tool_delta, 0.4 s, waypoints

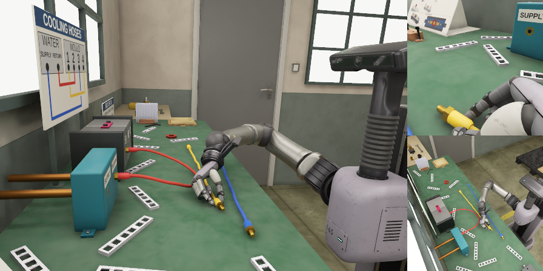R 39 314 638, 39 66 -64, -85 -1 -53, 5, tips 15 24 104, 14 47 105, 5 37 60, -8 34 53. Base. Camera 1184, 1 23 97, 100 -4 0

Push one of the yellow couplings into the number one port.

R512492492493500498495t502528488i505476487m500500496r500500497 B500500500
